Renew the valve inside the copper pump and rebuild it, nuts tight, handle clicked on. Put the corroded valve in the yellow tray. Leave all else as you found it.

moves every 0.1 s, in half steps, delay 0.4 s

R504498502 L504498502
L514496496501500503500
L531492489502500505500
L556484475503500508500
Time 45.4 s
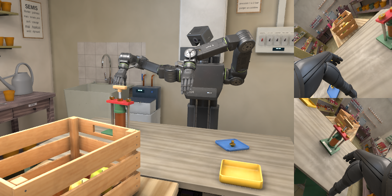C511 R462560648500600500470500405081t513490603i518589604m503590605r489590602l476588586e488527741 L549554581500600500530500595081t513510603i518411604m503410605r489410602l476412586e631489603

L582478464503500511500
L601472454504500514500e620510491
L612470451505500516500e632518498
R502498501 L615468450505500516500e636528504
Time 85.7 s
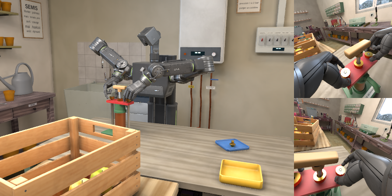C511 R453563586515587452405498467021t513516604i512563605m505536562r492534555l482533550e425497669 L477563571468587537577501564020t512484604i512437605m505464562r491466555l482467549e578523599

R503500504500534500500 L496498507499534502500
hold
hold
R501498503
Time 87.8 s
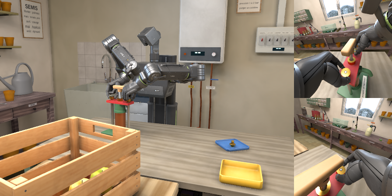C511 R454563586494587451400498508011t513522604i513555605m505536559r492534553l482533548e445493662 L476563571485587547596502528012t512479604i513446605m505464560r491466554l482467549e566531595

R493496501498408499500t500512497m500500497r500500498l500500498 L505498512500410500500t502489498i502510497r500500498l500500498e499420531
R494498499498408499500 L505498512500410500500t502488497i502511496m500500497r500500498e485446519
R494498499500408500500 L503498511500408500500i502513496r500499498l500499498
R496498498501408498500m500501499r500501498l500501499 L500498509499406502500m500499498r500499498
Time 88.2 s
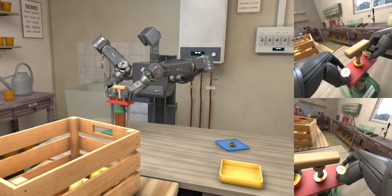C511 R453563586522587456412498452011t514523604i513555605m506536556r492534551l482533546e422496672 L477563571462587531565501576011t512479604i513447605m505464557r492466551l483467546e579515602

R497498496501408498500 L498496508497406501500
R497496494498410499500 L498496508497406501500e409464506
R497496494496410498500 L497496510498406499500e391456515
R497498494496410498500 L495498509498406499500e379456524
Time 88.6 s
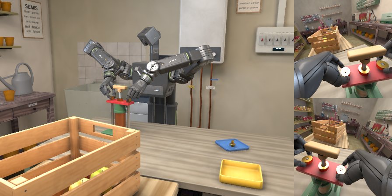C511 R453563586540587472445499417010t514524604i513556605m506536554r492534549l482533544e412501679 L477563572452587511523501597010t512477604i514445605m505464554r492466549l482467544e577508604

R500498496497410496500t501512497r499501499l500501499 L495498509499410497500t504489498r500499499l500499499e372454537
R502498496499416497500 L495498509501418498500e374454551
R504496497499430497500 L496498507501432498500e391460553
R504496500499448497500 L496498507500446500500e412474546
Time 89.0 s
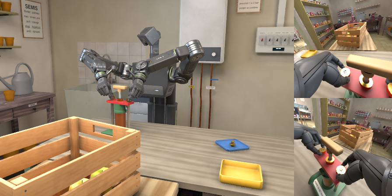C511 R453563586548588500502499400011t513523604i513555605m505537553r492535548l482534544e402519678 L477563572454587480462502593011t511478604i513446605m505463553r492465548l482466544e559500607

R504498502499468497500 L497498505500466500500e444488529
hold
hold
L498498504
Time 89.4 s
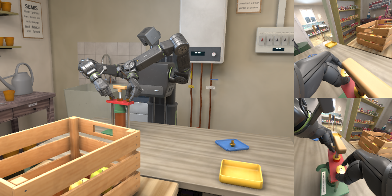C511 R453563585546587519541499409011t514523604i513555605m505537553r491535547l482535543e404529671 L477563572466587464430502571011t512478604i513446605m505463553r492464547l482465543e544494613

L498498504501500498500
hold
Lt505488497
Rt500509498i501490498r500501500 Lt504491498i501509497
Rt500503499i500497499r500501500 Lt501497499i500503499
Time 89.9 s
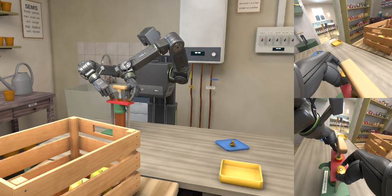C511 R453563585544586524550498413010t513523604i513556605m506537553r491535547l482535543e406532667 L477563572469587460423502563011t512478604i513446605m505463553r492464547l482465543e538491617

R501498503499502502500t500499500i500501500r500499500 Lt500501500i500499500
R501498503499506502500t500499500r500499500 L499498502500504500500t500501500
R501498503500510500500t500498500i500501500 L499498502500510500500t500502500i501499500
R501498503500520500500t500498500i500502500 L502498501500522500500t500503500i500498500
R500498504500532500500t500496500i500504500 L502500501500534500500t500506500i500494500m500500501r500501501l500500501
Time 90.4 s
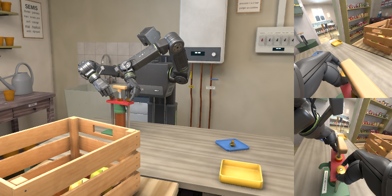C511 R453563585544586524550498413011t513523604i513556605m506537553r491536547l482535543e406532667 L477562572470587460423502564011t512478604i513446605m505463553r492464547l482465543e538491617

R499498506500550500500 L504500500500550500500t501504500i500494500m500501505r500502503l501502502
R501498507500566500500t500496500i500502500m500499504r500499502l500499501 L505500498500566500500i500496500m500501506r500501505l500502504e583510471
R503498508500580500500i500501500m500499506r500499505l500498504 L506498497500578500500m500501506r500501504l500501503e611538452
R505498507499586502500m500499506r500499504l500499503e516386542 L506498497500586500500m500500505l500500502e629568439
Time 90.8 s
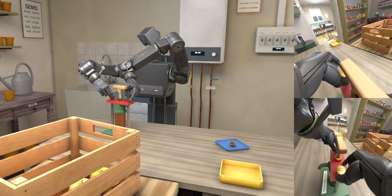C511 R453563585546587520543498410015t513521604i513559605m506537553r491535547l482535543e404530670 L476562572467587463428502569016t512481604i513442605m505463553r492464547l482465543e541491616

R505498507500588500500m500500505r500500503e544366528 L506498494500588500500r500500502l500500501e626580445
R506498510501588498500m500500504r500500502l501499503e554386513 L506498492501590503500r500500502l500500501e615578459
R503498511501588498500e542434497 L504498493501590503500l500500501e595572471
R502498510500592500500r500500502e535468480 L501500494501590503500r500500502l500500501
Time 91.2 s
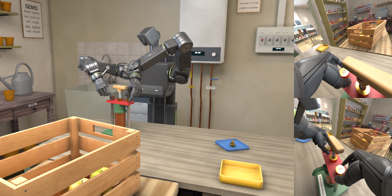C511 R452563586549587504511499401019t513517604i513562605m506536556r492534549l482534544e401523677 L476563572457587476455502589021t512484604i513438605m505464559r492466551l482467546e552493613

R500496504497594501500r500500502l500500502e544478464 L498498495500592500500r500500502l501500503
R503496504497594501500 L497498492499592502500
R505498503497594501500r500500502 L497496492499592502500l500500501
R509498505500594500500e592468438 L495496493500590504500
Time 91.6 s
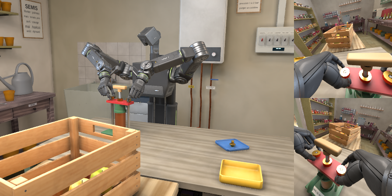C511 R453563586545587480460499408020t513516604i513562605m506536562r492534553l482533548e408504681 L477563572451587502506501600021t512484604i513438605m505464562r492466554l482467547e572505605

R509498505500594500500e603472434 L496496495501592503500
R509500505502592501500e613476435 L494498499501592503500
R509500505502590501500e625478444 L495498502501590503500l501500501
R507500504502584501500e624488450 L491498504501584503500
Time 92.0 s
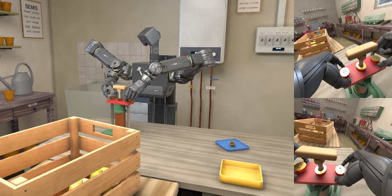C511 R453563586527587458418499443020t513516604i513562605m506536562r492534555l482533550e417500675 L477563572460588527557501582021t512484604i513438605m505464562r492466556l482467550e579515602

R507498504500572500500e609494460 L493498505501570503500
R505498503500554500500e589500472 L495498504501554503500
R503498504500532500500 L497498505499534502500
hold
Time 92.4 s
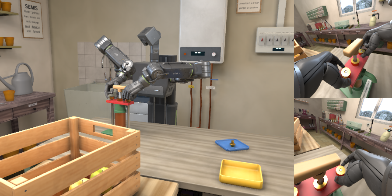C511 R453563586502587450400498494020t513516604i513562605m506536562r492534556l482533550e435494665 L476563571479587545591501541021t512484604i513438605m505464562r492466556l482467550e572529596

hold
R500500504500502500500
R501500503
hold
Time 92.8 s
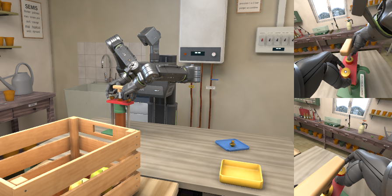C511 R454563586484587453404498529020t513516604i513562605m506536562r492534556l482533550e451493660 L476563571495586550600502506021t512484604i513438605m505464562r492466556l483467550e560533594

hold
Rt500502500i500498500 Lt500498500i500503500
R498500504500498500500t500505500i500495500 L499498502t500495500i500505500
L499498502500498500500i500505500
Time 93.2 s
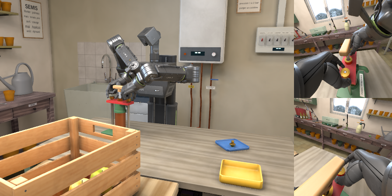C511 R454563586483587453405498532020t513516604i513562605m506536562r492534556l482533550e452493659 L476562571496587550600502504021t512484604i513438605m505464562r492466556l483467550e559533594

R498498504500496500500i500495500 L499498502500496500500t500496500i500505500
R498498504500494500500t499499500i500495500 L500500504500494500500t500499500i500506500
R498498504500490500500t499502500i500498500e482502500 L500498504498490499500t500501500i500506500e511492501
R498498504500482500500t500507498i501493498m500500499r500500499l500500499e466504505 L500498504498480499500t500497500i500504499l500500499
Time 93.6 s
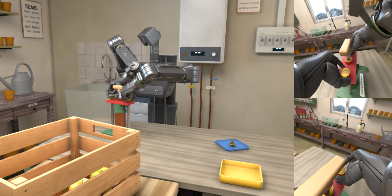C511 R454563586483587453405498531016t513519604i513559605m506536562r492534556l482533550e452493659 L476562571496587550600502504017t513481604i513441606m506464562r492466556l483467550e559533594

R498500504500470500500t501513497i502488496m500500497r500500497l501500498 L503498504500468500500t501491498i501508497m500500498r500500498l500500498
R496498503500450500500t501513497i502487496 L504500505500450500500t501487497i502512496m500500497
R494498503500434500500t501513497m500500497l501501498 L507498504500436500500t501487497r500500497l500500498e571468515
R494498503500420500500m500500497r500500498l501500498e401502545 L506498506500422500500t501491498i501508498m500500497l500500498
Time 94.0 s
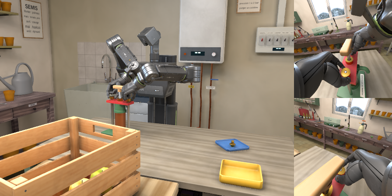C511 R454563586485587453404498527015t513519605i513557606m506536562r492534556l482533550e451493660 L476562571494587549600502508014t512481604i513444606m506464562r492466556l483467550e560533595

R494498503501414498500i501488497r500500498e380522547 L505498507500414500500t501493499i500507498m500500497r500500498
R494498503499410497500m500500497r500500498l500500498e366546549 L503498508500410500500t501492499i501509498r500500498l501500498
R493498501498408499500 L504498509500408500500t501491498i501510497m500500497r500500498e516404538
R493498501498408499500t500511497i502487496m500500497r500500498l500500498 L506500510500408500500t502489497i502511497r500500498l500500498e499422531
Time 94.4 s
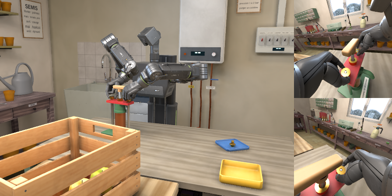C511 R453563586503587451400498491011t513522604i513555605m506536558r492534553l483533547e439491666 L476563571477587544590502544011t512478604i513446605m506464559r492466553l482467548e573527597

R494498499500408500500 L505500512500408500500t502487496m500500498r500500498l500500498e485446519
R495498497501408498500 L502498510499408502500i502513496m500499498r500500498e468462510
R496498498501408498500m500501499r500501498l500501499 L500496509499408502500t502490498i501513496l500499498e447466506
R497498496498408499500 L498496508497406501500r499499498e427466505
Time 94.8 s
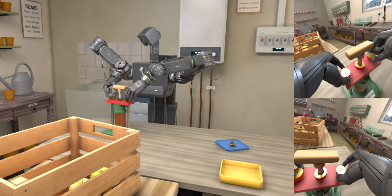C511 R453563586525587458416498446010t514523604i512555605m506536556r492534551l482533545e422496672 L477563571460587528560501580011t512479604i513446605m506463556r492466551l483467546e579515602

R497498494496410498500 L498496508498406499500e409464506
R497498494496410498500 L497498510498406499500e391460513
R498498495499408497500 L497498510500408500500t503488497i502513496m500500499r500499499l500499499e381460521
R500498496499410497500 L495498509500412500500e374454537
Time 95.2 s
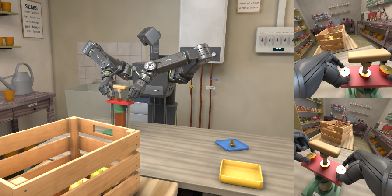C511 R453563586545588482463500407010t514524604i512556605m506537553r492534548l482534544e408504681 L477563572450587500503501600011t512477604i513445605m506462553r492466549l482466544e572505605

R502498496499416497500 L495498509501416498500e372454550
R503498499497430496500 L496498507499430497500e387462551
R503498499499448497500 L496498507499446497500e415482537
R504498502498468499500 L497498505501468498500e449496519
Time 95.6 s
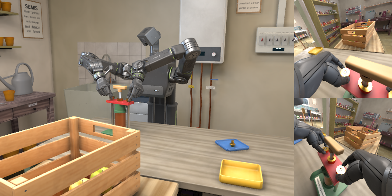C511 R453563585548587504509499400011t514523604i513555605m506537553r492534548l482534544e402519678 L477562572455586477456501590011t511478604i513446605m506462553r491465547l482465543e559500607

hold
Rt498511497m500501499r500501499l500501499
R501498503500500500500 L498498504500498500500
R501498503
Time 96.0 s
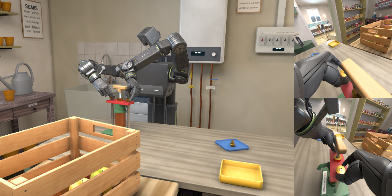C511 R453563585545587522547498412011t514523604i513555605m506537553r492534548l482534544e405531669 L477562572468587461425502567011t511478604i513446605m506462552r492465547l482465542e541493615

Lt505488497r500499500
Rt500508498i502490498r500501500 Lt504491498i502510497
Rt500503499i501497499 Lt501497499i500503499
R501498503500502500500t500499500i500501500r500499500 L499498502500502500500t500501500i500499500r500501500
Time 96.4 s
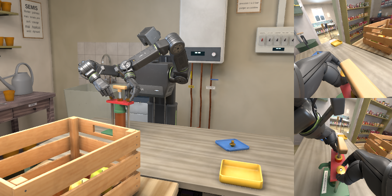C511 R453563585544587523550498413011t512523604i513555605m506538552r492535547l482535543e406531667 L477562572470587460423502563011t511478604i513446605m506463552r492465547l482465542e538492616

R501498503500506500500t500499500i500501500r500499500 L499498502500506500500i500499500r500501500
R501498503500510500500t500498500i500501500 L501500503500510500500t500502500i500499500
R500498504500520500500t500498500i500502500 L504500502500520500500t500503500i500499500
R500498504500532500500t500496500i500504500 L504500502500532500500t500506500i500495500m500500502r500500501l500500501
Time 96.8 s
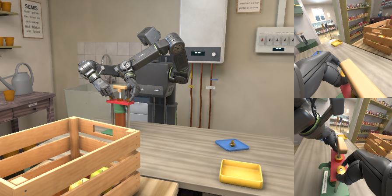C511 R453562585544587523550498413012t513523604i513556605m506538552r492536547l482535543e406531667 L477562572470587460423502563012t511478604i512445605m506463552r492464547l482465542e538492616

R499498506500550500500 L505498498500550500500t501504500i501494499m500501505r500502502l500501503
R501498507499566502500i500502500m500500501 L505498498500566500500i500495500m500502506r500501505l500502505e582512473
R503498508499580502500t500498500m500499504r500500502l500499501 L506500497500580500500i500498500m500501506r500501504l500501503e610540454
R505498507500586500500i500501500m500498506r500499505l500498504 L506500497502586501500m500500505e626570442
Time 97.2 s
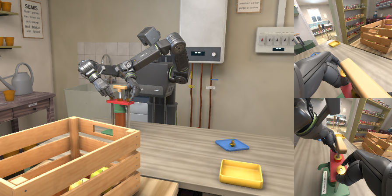C511 R453562585546587519540498408016t512520604i513559605m506538552r492535547l482535543e404530670 L476562572466587464430502571016t511481604i512442606m506463553r492465547l482465542e542492615

R505498507501588498500m500498506r500499504l500499503 L506498494500588500500i500501500r500499503l501501502e625582448
R506498510501588498500m500499506l501499503e553388512 L506498492500588500500r500499503l501501503e608570467
R503498511500588500500r500500502l501500504e544432498 L504498493499590502500m499500501e585552484
R502498510500590500500e537464481 L500498496501590503500r500500502e570550487
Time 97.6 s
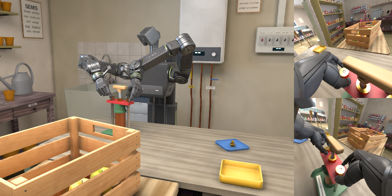C511 R452563586549587501504498400019t512517604i513561605m506538555r492535548l482534543e401523677 L476563572455587479461502592020t512483604i512437605m506464559r492467551l482467546e553494612

R502496505497594501500l500500503e544476464 L498500495501592503500l500500501e552560482
R503496504497594501500r499500502 L497498494501592503500
R505498503497594501500 L498498490499592502500
R507498504500594500500m500501501e592468438 L497496492499592502500
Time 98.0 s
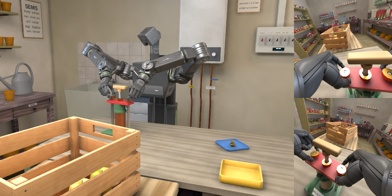C511 R453563587542587474448499415020t512517604i513562605m506536561r492534553l483533549e409503680 L477563572452587508520501598020t512484604i513438605m505464562r492466555l482467549e575507605

R509498505500594500500r500500501e604472435 L496498495501592503500
R509498505502594501500e617474437 L494498499501592503500
R509500505502590501500e625478444 L492498503500590504500
R507500504502584501500e624486450 L492496503501584503500
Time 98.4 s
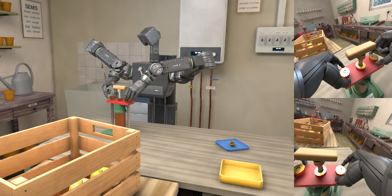C511 R453563586522587455411499455020t512517604i513562605m506536562r491534554l482533550e420498672 L477563571464588532568501574020t512484604i513438605m505464562r492466555l482467550e579520600

R507500504502570501500e609494460 L493498505501570503500
R507498504500554500500e589500472 L494498506499554502500
R504498505500534500500e559502483 L497498505499534502500
L497498505
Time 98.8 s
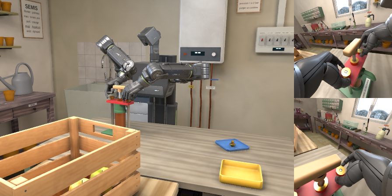C511 R453563586498587450400498500020t512517604i513562605m506537563r492534555l482533550e435494665 L476563571482587546594501535020t512484604i513438605m505464562r492466555l482467550e572529596

hold
hold
hold
R499500502t500501500i500498500 Lt500499501i500502500
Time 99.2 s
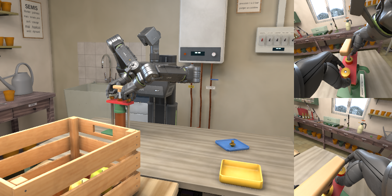C511 R454562586483587453405498531020t512517604i513562605m506537563r492534555l482533550e452493660 L476562571495587550600503505020t512484604i513438605m505464562r492466555l482467550e560533594

Rt500504500i500495500 Lt500496501i500505500
R498500504500498500500 L501498503498498499500i500505500
R498498504500496500500t500504500i500495500 L501498503498496499500t500494500i500505500
R498498504500494500500t500503500i500495500 L501498503500494500500t500494500i500505500
R498498504500490500500t500499500i500499500e479504500 L501498503500490500500t500499500i500505500
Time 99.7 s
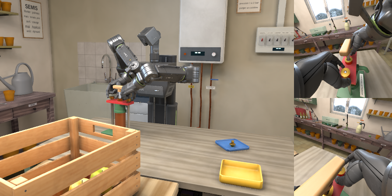C511 R454562586483587453405498532020t512517604i513561605m506537563r492534555l482533550e453493659 L476562571496587550600503504020t512483604i513438605m505464562r492466555l482467550e559533594

R498500504500480500500t501504499i501494498m500500499e464506504 L500498504500480500500t500496499i500504499
R496500503500468500500t501510498i502489497m500500497r500500498l500500498e449504511 L500498504500468500500t501490497i501509497m500500499r500500498l500499499e538486504
R496498503500450500500t501513497i502487496 L503498504500450500500t502485496i502513496m501500497l501500498
R494498503498436499500m500500497r500500497l501500498 L504498505500434500500t502484496r500500497
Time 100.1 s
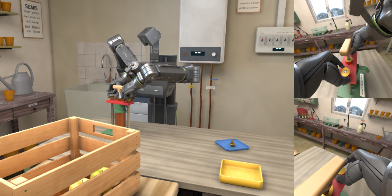C511 R454562586484587453404498528015t512520604i512558606m506537563r492534555l482533550e452493660 L476562571494587550600502507013t512479605i513443606m505464562r492466555l482467550e560533594

R494498503498422499500t500512497i501488497m500500497l501500498e406498545 L506498506498422499500m500500497l501500498
R494498503500414500500r500500498e386518548 L505498507500414500500t502485496i501511497m500500497r500500498l500500498
R492498503500410500500i502488497m500500497r500500498l500500498e370542549 L503498506500410500500r500500498l500500498e540412535
R491498500500408500500i502487496r500500498l500500498 L503498508502408501500m500500497r500500498l500500498e518400539
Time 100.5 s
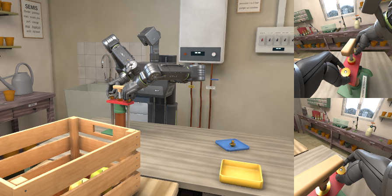C511 R453563586497587451400498503012t513522604i513555605m506537560r492534553l482533548e442492664 L476563571482587546594502533011t512478605i513446605m506464559r492466553l483467548e570530596

R491498500498408499500 L504498509500410500500e499420531
R494498499499408497500m500500498r500500498l500501498 L503500511500410500500t503485496m500500497r500500498l500500498e485448519
R495500497501408498500 L502500510499408502500
R496500498501408498500 L501498507499406502500
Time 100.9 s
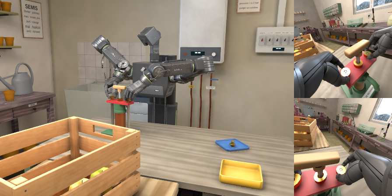C511 R453563586519587455409498458011t513523604i513556605m506537557r492534551l482533546e427494670 L477563571464587533570501571010t512478605i513446605m506464557r492466551l483467546e578521600

R496498495498408499500m500501498r500501499l500501499 L499496506497406501500t504488497i502513496m500499499r499499498l500499499
R497498494498410499500 L498496508498406499500e408464503
R497498494498410499500 L496498507498406499500e390456512
R498498495499410497500 L496498507498406499500e375448527
